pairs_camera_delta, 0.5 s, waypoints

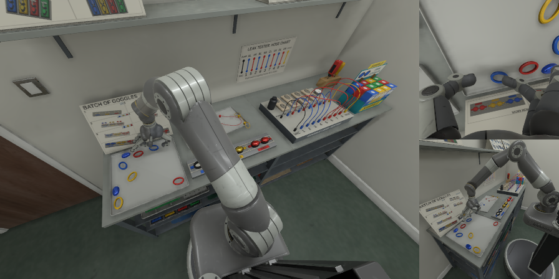R -304 36 866, -7 63 77, -99 5 -14, 51, tips 0 -38 160, 30 124 157, 0 36 162, -30 125 157. Base. Camera 1594, 0 -62 -78

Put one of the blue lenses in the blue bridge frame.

position x=-195 y=+31 z=+2 rotation rx=+0.6 ry=-13.4 rz=-17.6 grip=-1 thumb thumb_x=+0 thumb_y=+0 thumb_z=+0 index index_x=+0 index_y=+0 index_z=+0 middle middle_x=+0 middle_y=+0 middle_z=+0 ring ring_x=+0 ring_y=+0 ring_z=+0 | base forward=+0 left=+0 turn_left=+0.0
